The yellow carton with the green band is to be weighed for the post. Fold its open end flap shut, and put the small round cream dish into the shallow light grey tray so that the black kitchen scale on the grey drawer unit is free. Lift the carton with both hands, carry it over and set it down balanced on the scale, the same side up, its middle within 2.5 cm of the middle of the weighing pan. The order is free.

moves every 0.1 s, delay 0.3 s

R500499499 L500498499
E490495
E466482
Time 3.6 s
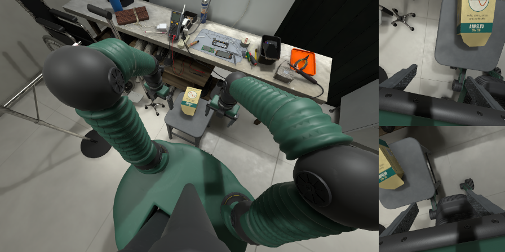C569 R535642316500600500586500449110e547538247 L462651345500600500586500449110e461533284 E531569

E433464
E402447
E382437
E379436
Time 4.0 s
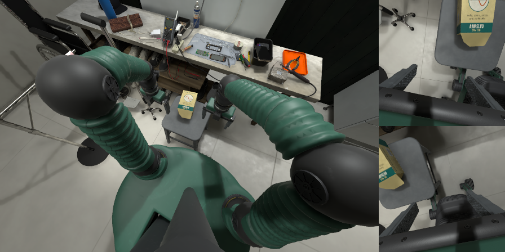C565 R525643318500600500592500460110e545539252 L449652338500600500591500460110e455534277 E524565

E393443
E423459
hold
hold
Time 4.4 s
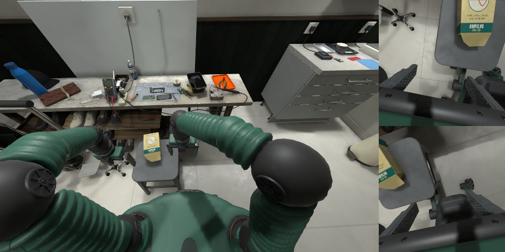C548 R478649314500600500599500514110e529544267 L402657290500600500599500514110e439539242 E492548

hold
hold
hold
hold
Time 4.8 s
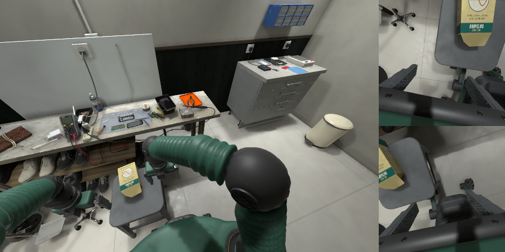C545 R469650310500600500597500524110e525545269 L396658279500600500597500524110e438541235 E486545

hold
R506495504501498500460 L503496504502500500460
R512491509501495500460 L506492509504501499460
R522486516502492499460 L510486516507502497460
R530481523503489498460 L514480522509502496460
R536478527504486498460 L517476528512503495460
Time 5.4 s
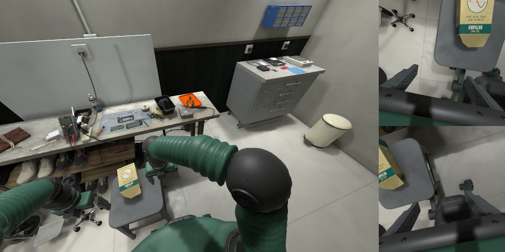C545 R471648312500600501596499527087e527545269 L398657281501600502597498523092e439540234 E486545

R538476529504485498469 L519473532513504495460
R539476530504485497500 L520472533514504494460
R538476531504485497500 L520472534514503494466
R538476530504484497500 L520472533514503494500
